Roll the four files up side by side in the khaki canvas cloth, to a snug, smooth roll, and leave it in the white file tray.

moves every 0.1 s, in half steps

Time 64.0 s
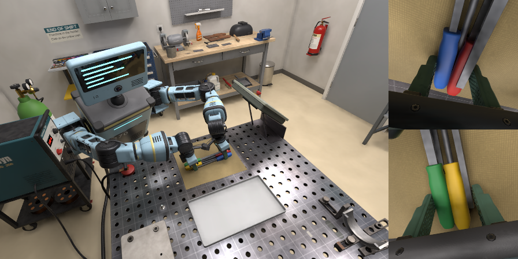C539 R484702420514596522538516409053e402642390 L525703437519598508461501592045e509643509

hold
hold
hold
hold
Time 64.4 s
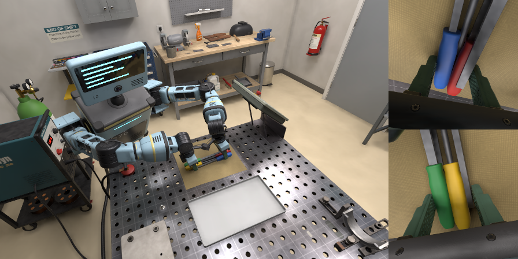C539 R484702420514597522538516409052e403642390 L525703437519598508461501592045e509644509

hold
R500500500500500500506
hold
hold
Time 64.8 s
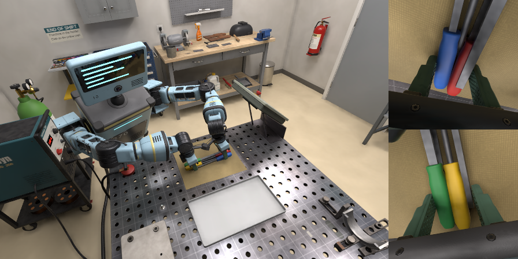C539 R484702420514597522538515409051e403642390 L525703437519598508461501592045e509644509

hold
hold
hold
hold
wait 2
